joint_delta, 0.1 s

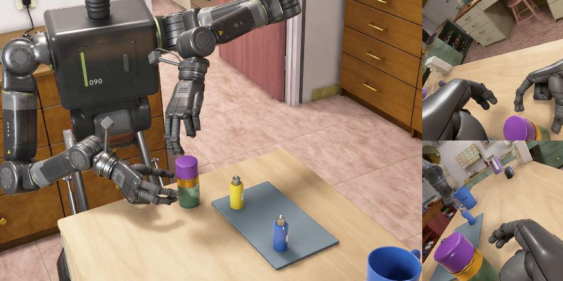R joints 27 13 -33 117 -159 48 -100, 503 57 58, 16 92 -35, 98 -17 0, 73, tips 16 1 125, 24 90 126, 7 89 125, -10 42 59, -22 41 53. L joints 130 42 -108 113 86 -54 33, 510 97 174, 9 7 -99, -76 65 -2, 69, tips 15 -3 125, 24 -87 126, 6 -86 126, -10 -41 59, -22 -40 54. Torso joints 177. Camera 1627 -186 841, -83 26 -50, 32 95 -4

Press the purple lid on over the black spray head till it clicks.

R502543523538541516505505t500499500i500503500m500504500r500499504l501499504 L511499509492521488488504t500500499i500496499m501496499r500500504l500501504
